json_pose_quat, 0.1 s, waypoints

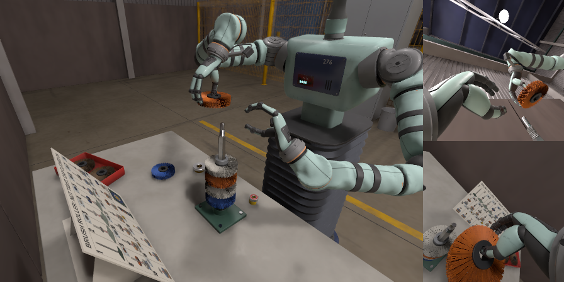R 539 -77 390, 0 0 -100, 100 1 0, 31, tips 13 18 105, 20 61 105, 5 61 105. L 507 69 367, 37 -93 0, 0 0 -100, 32, tips 12 -17 104, 20 -61 105, 6 -61 105. Base. Camera 914 438 585, -54 -70 -46, -79 61 0
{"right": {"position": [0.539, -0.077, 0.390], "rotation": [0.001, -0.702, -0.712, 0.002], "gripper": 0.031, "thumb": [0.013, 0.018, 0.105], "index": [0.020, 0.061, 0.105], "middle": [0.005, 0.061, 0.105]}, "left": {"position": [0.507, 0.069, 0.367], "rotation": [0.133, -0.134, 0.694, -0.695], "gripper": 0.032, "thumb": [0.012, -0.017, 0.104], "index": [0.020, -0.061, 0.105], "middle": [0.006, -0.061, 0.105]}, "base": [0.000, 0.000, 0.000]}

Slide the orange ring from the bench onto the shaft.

{"right": {"position": [0.562, -0.023, 0.370], "rotation": [0.000, -0.681, -0.732, 0.002], "gripper": 0.017, "thumb": [0.015, 0.041, 0.097], "index": [0.018, 0.049, 0.103], "middle": [0.005, 0.051, 0.102]}, "left": {"position": [0.508, 0.069, 0.366], "rotation": [0.128, -0.129, 0.694, -0.697], "index": [0.021, -0.062, 0.105], "middle": [0.006, -0.062, 0.105]}, "base": [0.000, -0.001, 0.000]}
